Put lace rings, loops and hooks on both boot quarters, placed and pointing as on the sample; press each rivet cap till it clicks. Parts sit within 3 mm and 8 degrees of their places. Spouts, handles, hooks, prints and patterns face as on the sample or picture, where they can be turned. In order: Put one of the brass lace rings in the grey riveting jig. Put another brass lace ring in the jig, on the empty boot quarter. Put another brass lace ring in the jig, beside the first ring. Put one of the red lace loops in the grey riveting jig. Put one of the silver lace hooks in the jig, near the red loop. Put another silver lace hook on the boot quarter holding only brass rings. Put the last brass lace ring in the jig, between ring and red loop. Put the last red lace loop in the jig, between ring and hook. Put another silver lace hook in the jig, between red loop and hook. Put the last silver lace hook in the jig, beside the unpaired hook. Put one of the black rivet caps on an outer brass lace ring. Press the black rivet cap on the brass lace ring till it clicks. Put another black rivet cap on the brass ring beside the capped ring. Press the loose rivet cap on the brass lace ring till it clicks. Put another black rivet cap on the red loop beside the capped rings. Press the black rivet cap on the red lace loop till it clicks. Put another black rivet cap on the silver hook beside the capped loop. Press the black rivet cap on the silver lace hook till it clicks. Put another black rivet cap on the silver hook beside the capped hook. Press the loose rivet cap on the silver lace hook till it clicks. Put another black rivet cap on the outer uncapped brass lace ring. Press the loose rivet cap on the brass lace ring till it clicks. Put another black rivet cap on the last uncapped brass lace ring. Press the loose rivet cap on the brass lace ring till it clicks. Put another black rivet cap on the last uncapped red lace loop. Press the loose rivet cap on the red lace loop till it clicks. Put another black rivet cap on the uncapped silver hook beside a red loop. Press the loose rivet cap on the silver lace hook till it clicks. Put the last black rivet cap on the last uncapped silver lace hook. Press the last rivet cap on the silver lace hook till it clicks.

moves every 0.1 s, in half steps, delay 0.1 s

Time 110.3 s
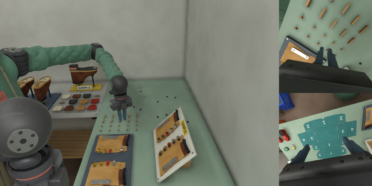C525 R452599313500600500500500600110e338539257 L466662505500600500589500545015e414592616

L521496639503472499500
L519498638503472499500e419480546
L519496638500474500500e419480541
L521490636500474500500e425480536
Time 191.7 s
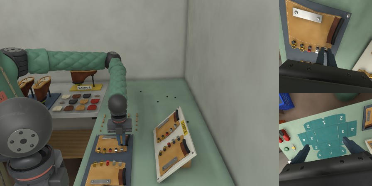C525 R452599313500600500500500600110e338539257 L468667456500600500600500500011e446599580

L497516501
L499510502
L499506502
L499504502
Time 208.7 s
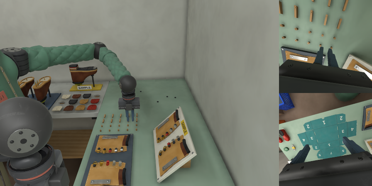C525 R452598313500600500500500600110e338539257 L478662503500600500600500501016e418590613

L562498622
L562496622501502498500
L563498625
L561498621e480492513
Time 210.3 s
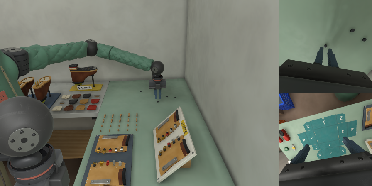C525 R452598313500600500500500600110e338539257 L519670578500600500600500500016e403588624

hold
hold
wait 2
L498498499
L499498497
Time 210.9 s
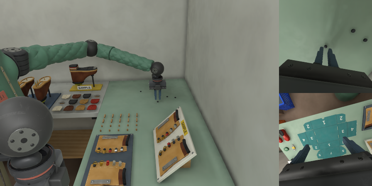C525 R452598313500600500500500600110e338539257 L519670578500600500600500500016e403588624

hold
hold
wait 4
L497506501
L497514501
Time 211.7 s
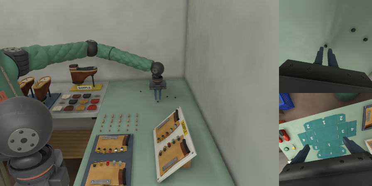C525 R452598313500600500500500600110e338539257 L519671578500600500600500500016e404588624

L497520501500498500500
L497518501
L498514499
L498508499
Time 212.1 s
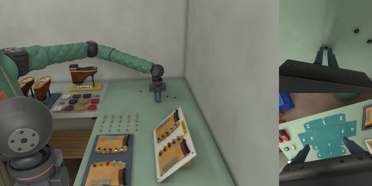C525 R452598313500600500500500600110e338539257 L519675578500600500600500501016e404590623

hold
hold
L497498501
hold
L499498502500500500484
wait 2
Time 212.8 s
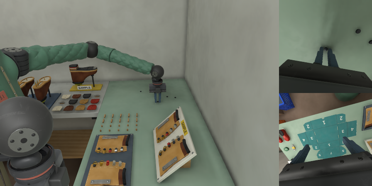C525 R452598313500600500500500600110e338539257 L519676578500600500600500501016e404590623

hold
hold
hold
L497494501
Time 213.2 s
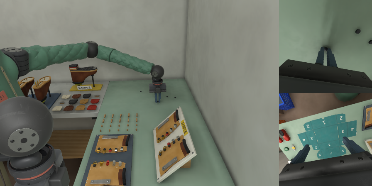C525 R452598313500600500500500600110e338539257 L519676578500600500600500501011e404590623

L498482499
L498468496
L491452485e506482499
L483444468
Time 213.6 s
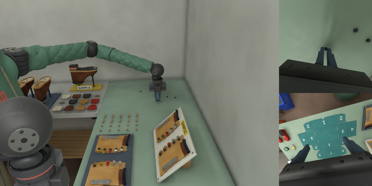C525 R452598313500600500500500600110e338539257 L519672577500600500600500501011e404589623

L471446441
L458456417
L449476397
L443490384e523500486
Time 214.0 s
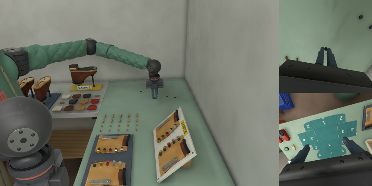C525 R452598313500600500500500600110e338540257 L512662563501600501600499501011e403586624

L444498382
L444496379
L442498378
L440498377e541510472
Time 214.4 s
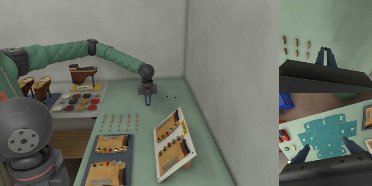C525 R452599313500600500500500600110e338539257 L500661538501600501600499501011e406586622

L442500383e547508466
L441498380e553510460
L441498380e558518454
L444498382e560516450
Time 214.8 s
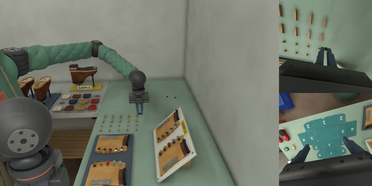C525 R452599313500600500500500600110e338539257 L488662513501600501600499501011e415588616

L444498382e564516443
L442498383e567518436
L440498382499502502500e569522428
L442496383e570518423
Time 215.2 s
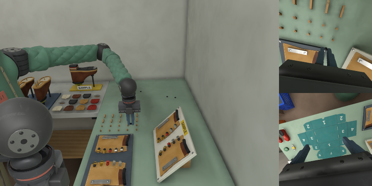C525 R452599313500600500500500600110e338539257 L476662488500600501600500501011e427591605

L443498381e572522413
L443498381e570522407
L443498384e567520405
L442498383
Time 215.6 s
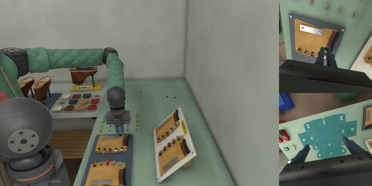C525 R452599313500600500500500600110e338539257 L464662463500600501600500500011e441594588

L444498387
L447498393
L453498409
L461498423
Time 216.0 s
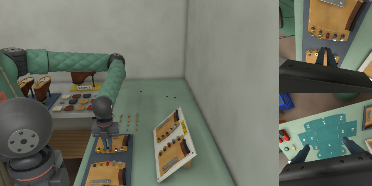C525 R452599313500600500500500600110e338539257 L453662439500600501600500500011e453599567

L471500441e526510433
L477502455
L486506477
L493510493
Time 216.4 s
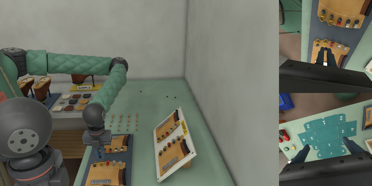C525 R452599313500600500500500600110e338539257 L447662427500600500600500500011e458601553

L499510502
L499506502
hold
hold
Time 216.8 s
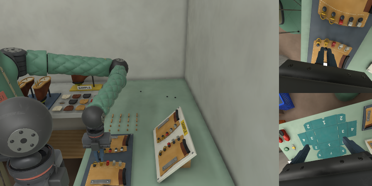C525 R452598313500600500500500600110e338539257 L447665427500600500600500500011e458602552

hold
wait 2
L497498505
hold
L498496503
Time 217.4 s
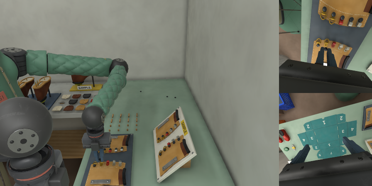C525 R452599313500600500500500600110e338539257 L447665427500600500600500500011e458602552

L499496502
hold
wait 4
L499508502
L498516503
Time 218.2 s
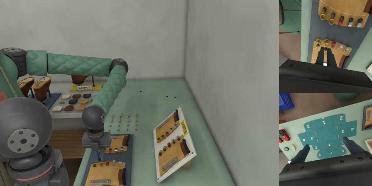C525 R452599313500600500500500600110e338539257 L447665427500600500600500500011e458602553

L498522503
L499520502
L499514502
L497510501
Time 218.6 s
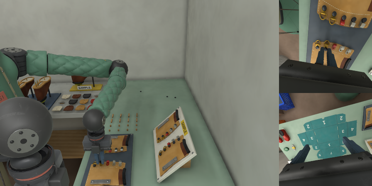C525 R452599313500600500500500600110e338539257 L447669428500600500600500500011e458605553

L497506501
L496506502
L498502503
hold
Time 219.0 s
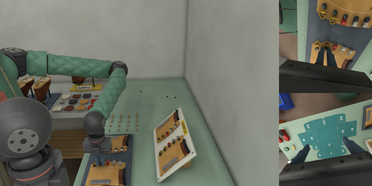C525 R452599313500600500500500600110e338539257 L447671427500600500600500500011e457606552

hold
L499498502500500500510
L499498502500500500505
hold
hold
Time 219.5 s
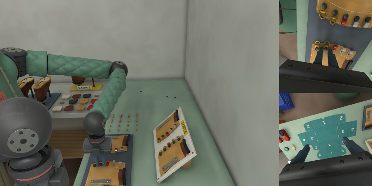C525 R452599313500600500500500600110e338539257 L447671427500600500600500500021e457606553

hold
hold
L499494502
L499488502
L503486502
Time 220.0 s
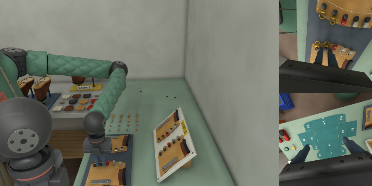C525 R452599313500600500500500600110e338539257 L447671428500600500600500500016e457606553

L513488501
L516494501
L512500500
L504504500
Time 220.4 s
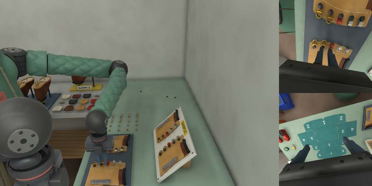C525 R452599313500600500500500600110e338539257 L450670427500600500600500500016e458605553

L501508503
L498512503
L496518502
L498524503
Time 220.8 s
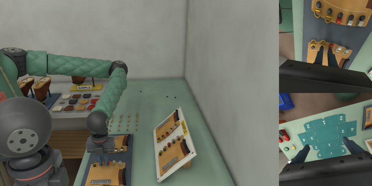C525 R452598313500600500500500600110e338539257 L450670427500600500600500500016e457606553

L498530503
L498530503
hold
hold
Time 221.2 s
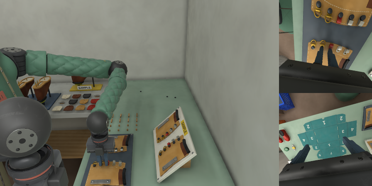C525 R452598313500600500500500600110e339538257 L450671427499600500600501500016e457606553

L498514503e500504496
L498498503e503492495
L498482503e504488498
L500466507
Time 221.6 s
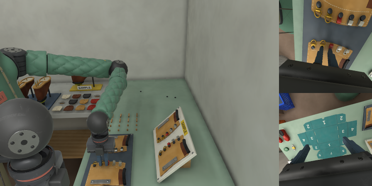C525 R452599313500600500500500600110e339538257 L450671427499600501600501500016e458605552

L507456526
L521458549499500497500
L535470576
L548482599
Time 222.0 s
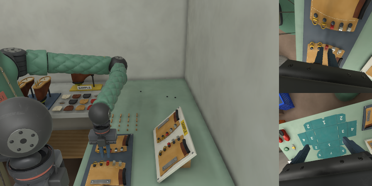C525 R452598313500600500500500600110e338539257 L454663434500600500600500500016e457601558

L555492615500502500500
L561496624e446480601
L562496627500502500500e443478594
L561498624500502500500e443478587
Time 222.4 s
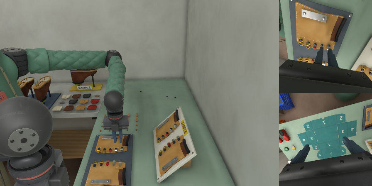C525 R452598313500600500500500600110e338539257 L466662458500600500600500499016e447596579

L560498626
L560498626501502498500
L561498624
L562498627500502500500e448482557
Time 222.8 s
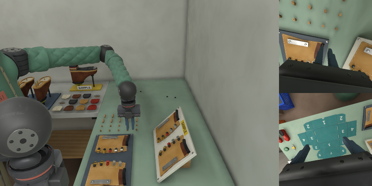C525 R452598313500600500500500600110e338539257 L479662483500600500600500497016e434592598

L562498627500502500500
L561496624
L560498626501502498500
L560498626e461494532
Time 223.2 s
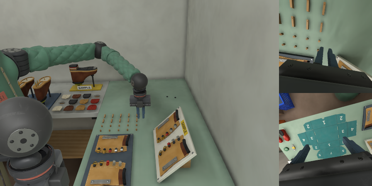C525 R452598313500600500500500600110e338540257 L493662509500600500600500496016e421589611

L560498623e472490522
L560498626500502500500e477488518
L560498626
L562496627501502498500
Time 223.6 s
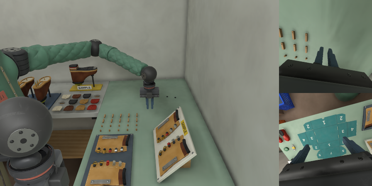C525 R452599313500600500500500600110e338539257 L506662536500600500600500494016e413586618

L561498624
L560498626501502498500
L560498626e508498495
L560498623e515494491
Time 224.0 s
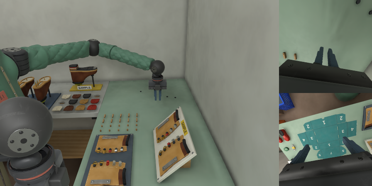C525 R452598313500600500500500600110e338539257 L519662561500600500600500493016e409586620

L558500617501502498500
L555502611
L547510594
L537518576
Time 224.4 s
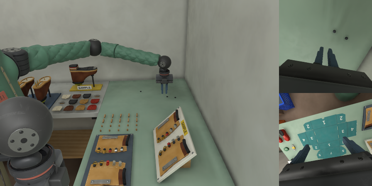C525 R452598313500600500500500600110e338540257 L532662585500600500600500492016e411586619

L525526554
L516528534
L506526516
L501516506
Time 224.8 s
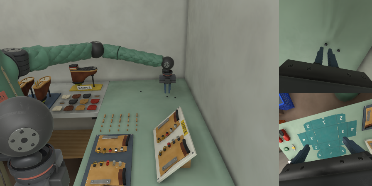C525 R452598313500600500500500600110e338540257 L537668596500600500600500492016e414589617

L498510499e515502488
L498504499
L498500499
hold
